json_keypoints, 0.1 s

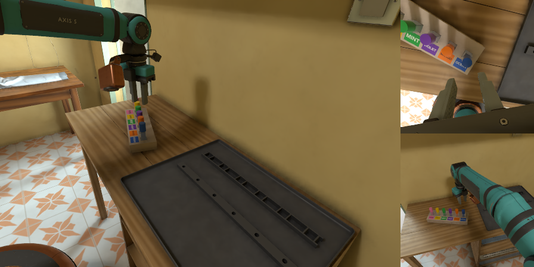R 645 64 969, 0 0 -100, 34 -94 0, 34. Camera 289 -605 1278, 60 61 -51, 73 -68 5
{"arm": {"points": [645.4, 64.3, 1089.0, 635.9, 89.1, 968.9, 654.1, 38.5, 969.0]}}

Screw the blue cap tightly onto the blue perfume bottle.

{"done": true}
